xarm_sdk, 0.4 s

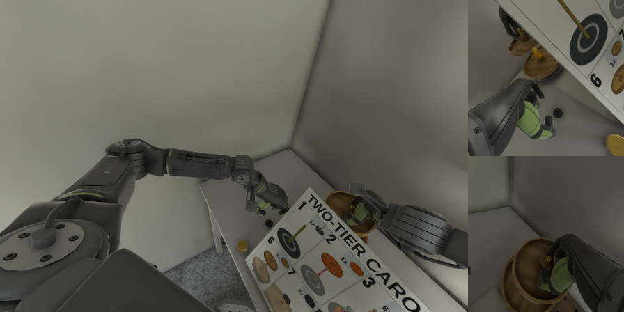R 487 -125 150, 8 27 -96, 98 -18 3, 13, tips 17 27 107, 17 65 109, 6 45 63, -10 43 56, -22 42 51. L 418 72 71, -8 -3 -100, -49 87 1, 26, tips 16 -19 106, 16 -75 108, 7 -44 74, -10 -40 66, -21 -39 59. Base. Camera 96 39 640, 63 34 -70, 48 -88 0
right.set_servo_cartesian([487.4, -125.1, 149.9, 178.3, -16.2, 80.2])
right.set_gripper_position(117)
right.move_thumb(16.6, 26.8, 106.7)
right.move_index(17.2, 65.4, 108.9)
right.move_middle(6.3, 44.8, 63.0)
right.move_ring(-9.9, 43.0, 56.1)
right.move_little(-21.9, 42.1, 50.6)
left.set_servo_cartesian([418.4, 72.2, 70.5, 179.5, -4.8, -150.7])
left.set_gripper_position(227)
left.move_thumb(16.1, -18.9, 106.4)
left.move_index(16.3, -75.1, 107.5)
left.move_middle(6.5, -43.9, 73.8)
left.move_ring(-9.8, -40.0, 66.1)
left.move_little(-21.5, -38.8, 59.4)
base.move(0.0, 0.0, 0.0)

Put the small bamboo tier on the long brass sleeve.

right.set_servo_cartesian([487.6, -125.7, 151.1, 178.4, -16.2, 80.4])
right.set_gripper_position(147)
right.move_thumb(16.2, 23.2, 106.9)
right.move_index(16.7, 68.4, 109.0)
right.move_middle(6.3, 44.8, 63.6)
right.move_ring(-10.0, 43.2, 56.1)
right.move_little(-21.6, 42.2, 50.5)
left.set_servo_cartesian([420.4, 71.5, 29.0, 179.9, -4.9, -150.5])
left.set_gripper_position(171)
left.move_thumb(16.8, -24.5, 104.8)
left.move_index(16.9, -68.9, 105.8)
left.move_middle(6.5, -43.9, 72.9)
left.move_ring(-9.8, -40.0, 64.5)
left.move_little(-21.4, -39.3, 58.4)
